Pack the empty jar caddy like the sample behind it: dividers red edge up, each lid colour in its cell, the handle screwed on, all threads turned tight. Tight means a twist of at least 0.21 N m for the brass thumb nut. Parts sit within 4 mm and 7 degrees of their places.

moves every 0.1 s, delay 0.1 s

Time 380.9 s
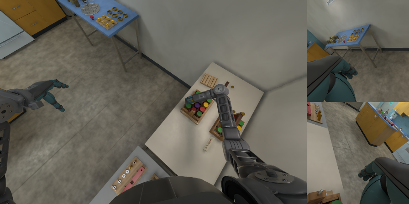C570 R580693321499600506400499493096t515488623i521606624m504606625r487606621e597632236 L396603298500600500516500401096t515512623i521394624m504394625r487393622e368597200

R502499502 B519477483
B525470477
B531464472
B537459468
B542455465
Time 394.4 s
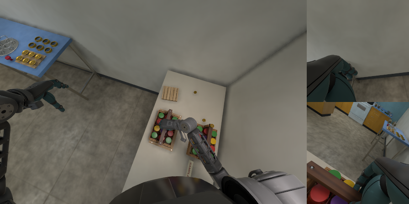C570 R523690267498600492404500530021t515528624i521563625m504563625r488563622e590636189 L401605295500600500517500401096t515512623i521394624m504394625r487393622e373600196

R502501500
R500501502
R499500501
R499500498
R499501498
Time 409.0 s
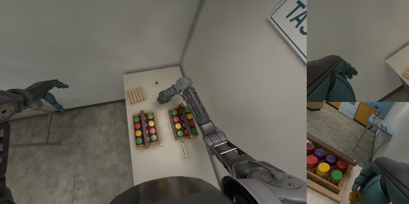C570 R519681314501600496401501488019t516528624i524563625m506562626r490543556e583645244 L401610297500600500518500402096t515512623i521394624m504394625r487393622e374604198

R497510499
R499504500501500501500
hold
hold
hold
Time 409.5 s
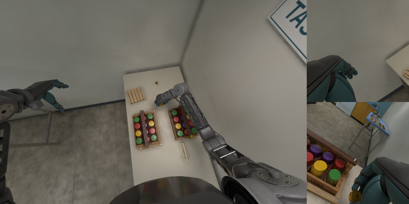C570 R517685314500600500401500489019t516528624i524563625m506562626r490543556e582645242 L401610297500600500518500402096t515512623i521394624m504394625r487393622e374604198

B498500506
B494500517
R500500499t500519494m500490495 B489500531
B485500543
B481501553
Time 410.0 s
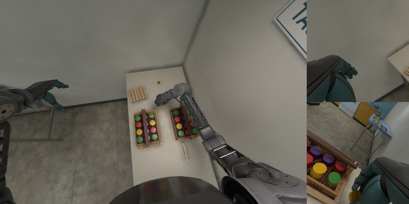C569 R508682314500600500401500487019t515528624i524562625m506562625r490543556e574642244 L392607295500600500519500402096t515512623i521394624m504394625r487393622e367601192

B478502561
B475503569
B473504574
B472506577
B472508578
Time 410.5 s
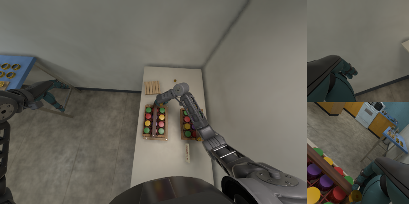C571 R517681307500600500401500486019t515528624i524562625m506562625r490543556e584641238 L401606287500600500521500402096t515512623i521394624m504394625r487393622e378600187

B473509578
B475510575
B478511569
B481511561
B484510553
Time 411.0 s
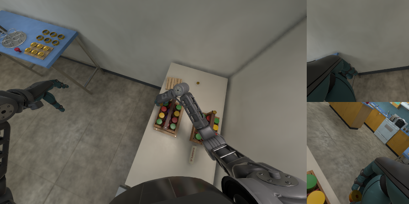C570 R513684309500600500401500487019t515528624i524562625m506562625r490543556e579644239 L396609290500600500519500402096t515512623i521394624m504394625r487393622e372603191

B487508543
B491506531
B496504518
hold
hold
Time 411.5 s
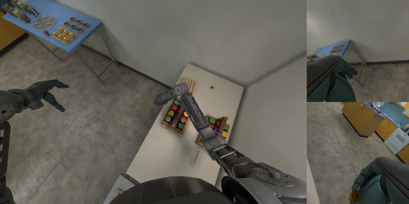C569 R516681317500600500401500488019t515528624i524562625m506562625r490543556e582641247 L399606299500600500519500402096t515512623i521394624m504394625r487393622e374600201

hold
hold
hold
hold
R506493501
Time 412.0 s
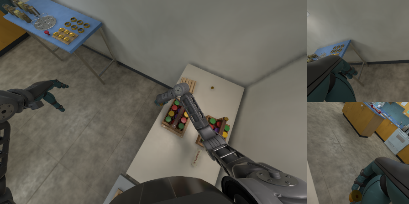C569 R517681318500600500401500488019t515528624i524562625m506562625r490543556e582642246 L400606300500600500518500402096t515512623i521394624m504394625r487393622e374600201

R513487503500499500500
R526488508
R538493511500499500500
R546497512500498500500
R549499513t502519495i498491497
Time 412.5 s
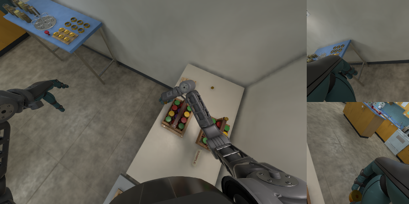C569 R527677321500600500401500487019t515528624i524562625m506562625r490543556e588640248 L400606300500600500518500402096t515512623i521394624m504394625r487393622e374600201

R550500514500498500500e519493504
R550500514
R549501513500498500500
R549502513
R545508512500499499500
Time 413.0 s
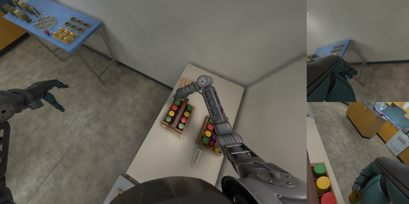C569 R553677328500600500401500484019t515528624i523562625m506561625r490543556e599635250 L400606300500600500518500402096t515512623i521394624m504394625r487393622e374600201

R537513510500499499500
R523516506
R511516503500499500500
R503511501
hold
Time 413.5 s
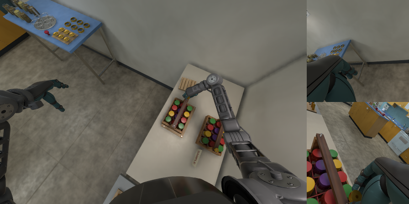C569 R570683332500600500402500482019t515528624i523562625m506561625r490543556e604632253 L400606300500600500518500402096t515512623i521394624m504394625r487393622e374600201

hold
hold
R502504499
R504508500
R504510500
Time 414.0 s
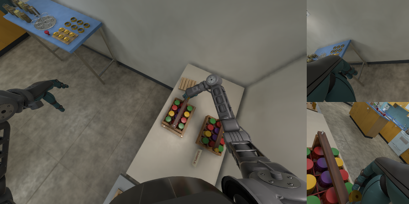C569 R571686332500600500402500482019t515528624i523562625m506561625r490543556e604632253 L400606300500600500518500402096t515512623i521394624m504394625r487393622e374600202

R501508500
R499508500
R500508500
R500505500
hold
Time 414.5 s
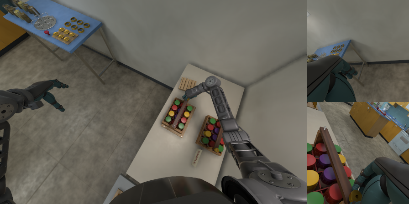C569 R571690332500600500402500482019t515528624i523562625m506562625r490543556e603632254 L400606300500600500518500402096t515512623i521394624m504394625r487393622e374600201

hold
R501500500500508500500
R500500500500517500500
R500500500500528500500
R500500500500538500500e491514464
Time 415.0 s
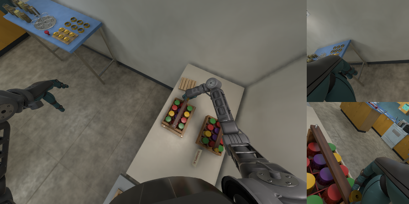C569 R571690332500600500400500498019t515528624i523562625m506562625r490543556e603634250 L400606300500600500518500402096t515512623i521394624m504394625r487393622e374600202

R500500500500547500500
R500500500500553500500
R500500500500555500500e466517456
R500500500500555500500
R500500500500553500500e441513470
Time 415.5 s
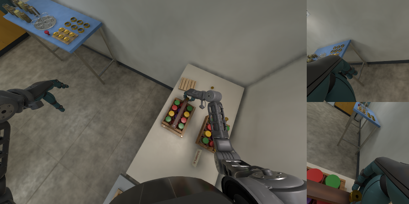C569 R571690333500600500437500578019t514528624i523562625m506562625r490543556e593642229 L400606300500600500518500402096t515512623i521394624m504394625r487393622e374600201

R500500500499551500500e438508479
R500500500499551499500e454503488
R500500500499550499500e472500495
R500500500500550499500e482500504
R500499501499552499500e489501514
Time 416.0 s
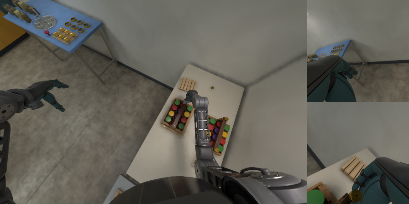C569 R571690333499600500525500597019t514528624i523563625m507562625r490543556e569645219 L400606300500600500518500402096t515512623i521394624m504394625r487393622e374600201

R500499501499553499500e496501526
R500499501500554500500e502499536
R500498502500555500500e505497544
R500498502499556500500e496494549
R500498501499555500500e489491550
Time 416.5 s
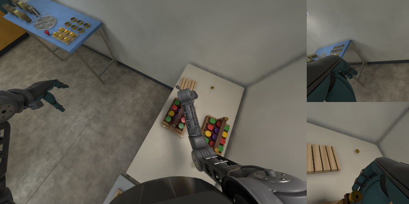C569 R571690333500600500597500522019t514527625i523562625m506562625r490543556e566644238 L400606300500600500518500402096t515512623i521394624m504394625r487393622e374600202

R500498501499555500500t504520493i499492497m499490496e489487550
R500498501499543500500e493488540
R500498502499522500500
hold
hold
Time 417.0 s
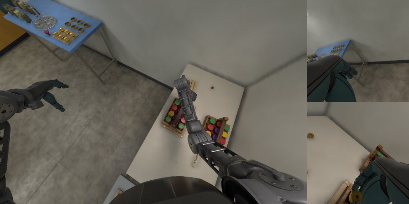C569 R572690333501600500593500463019t514528624i523562625m506562625r490543556e563640253 L400606300500600500518500402096t515512623i521394624m504394625r487393622e374600201

R500498502
R499498501500498501500t502510498i500496499m500495498
R499498500500495501500t500499500i500499500m500499500
R499498499500489500500t500498500i500502500m500502500
R499499499500480500500t500496500i499504500m500504500
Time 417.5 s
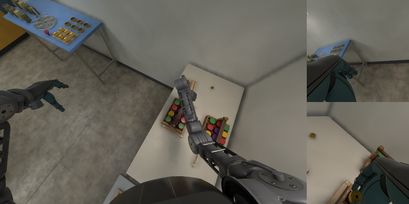C569 R572689333500600500596500471022t514526624i524564625m506563626r490543556e564641251 L400606300500600500518500402096t515512623i521394624m504394625r487393622e374600202

R499500500500469500500
R500501500501457500500t500498500i500502500e538507470
R500501500501449500500m500503500r500500501
R501501499500447500500r500499504
R500500500500447500500i500501500r500498506e558492472
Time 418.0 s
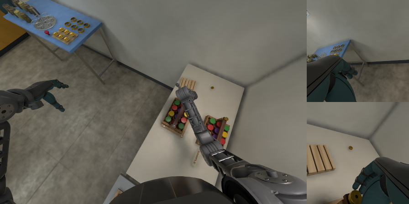C569 R571690333501600500592500539029t514524624i524567625m506567626r490543556e578644240 L400606300500600500518500402096t515512623i521394624m504394625r487393622e374600201

R500500500501446500500t500501500r500498507
R501500500501446501500i500501500r500499505
R500500500500447501500i500501500r500499504e563470494
R500499501500447501500m501500500r500500502
R500500501501446501500
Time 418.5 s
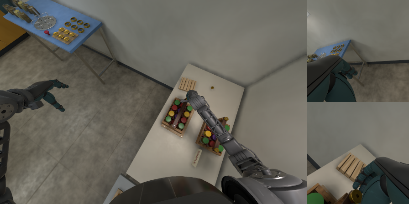C569 R571690332501600499509501600029t515524624i524569625m506569626r490540565e616630231 L400606300500600500518500402096t515512623i521394624m504394625r487393622e374600202

R500500501501450501500
R501499501500457501500
R502499502500462501500
R502499502500465501500
R503499502500467501500e509474527
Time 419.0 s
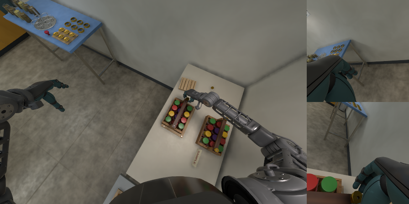C569 R571690332501600500440501580029t515524624i524569625m507569626r490540566e633612242 L400606300500600500518500402096t515512623i521394624m504394625r487393622e374600201

R503499502500469501500
R502500502500468500500
R500500501500463500500
R499499500500458501500
R499499501501454501500
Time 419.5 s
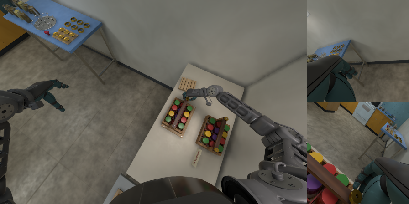C569 R572690332501600500405501530029t515524624i524569625m507569626r490540566e632607253 L400606300500600500518500402096t515512623i521394624m504394625r487393622e374600201

R499500500501450500500
R499500500501447500500
R500500500500446499500
R500500500500446499500e467497539
R500500500501447499500
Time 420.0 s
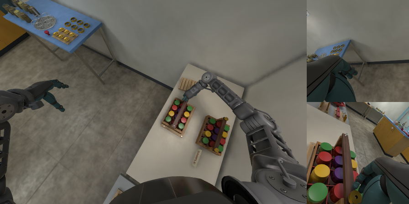C569 R572690332499600500426499433030t515524624i524569625m507569626r490540566e614612274 L400606300500600500518500402096t515512623i521394624m504394625r487393622e374600201

R501500501501447499500t500501500
R500500500501446499500
R500500500501446498500e479492520
R501501500501447498500
R501501500501462499500
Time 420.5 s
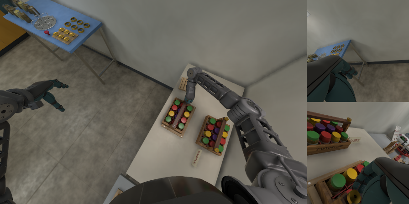C569 R572690332499600500505500400029t515525624i524569625m507569626r490540566e603609284 L400606300500600500518500402096t515512623i521394624m504394625r487393622e374600202

R500500500500483499500
hold
hold
hold
R500501499
hold
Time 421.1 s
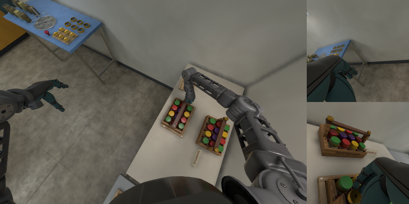C569 R572690332500600500529500404029t515525624i524569625m507569626r490540566e601608286 L400606300500600500518500402096t515512623i521394624m504394625r487393622e374600201

R500501499
hold
R501501500
hold
R500500500
Rt500505500i500496500m500494500
R501500501
